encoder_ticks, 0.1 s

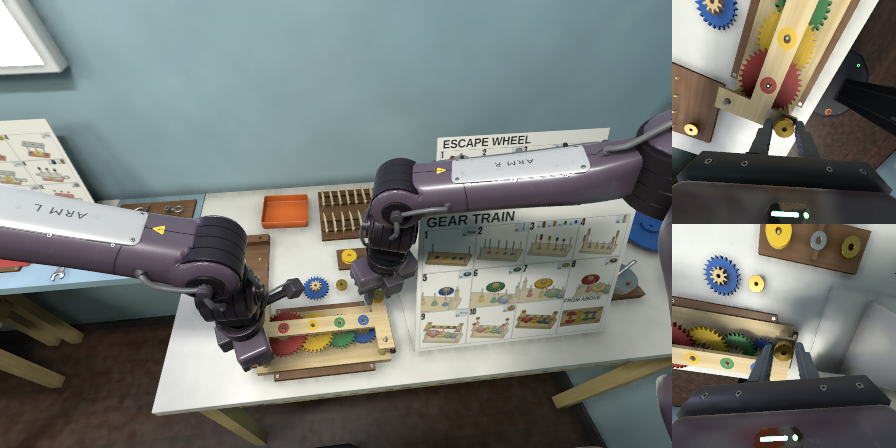R joints 97 33 -114 107 -69 0 -32, 429 -124 96, -1 0 -100, 27 -96 0, 32. L joints 105 30 -124 125 -61 -4 -70, 344 111 97, 0 0 -100, -94 -34 0, 32. Torso joints 820. Base. Head -6 49. Camera 134 -8 668, 65 -7 -75, -10 -99 0
3149,2424,753,3270,1260,2045,1680,32,3243,2389,640,3468,1349,2007,1249,32,820,0,0,2048,1982,2602

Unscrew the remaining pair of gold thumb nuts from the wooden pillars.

3127,2435,785,3268,1237,2033,2006,32,3279,2370,606,3473,1383,2022,926,32,819,0,0,2048,1982,2602
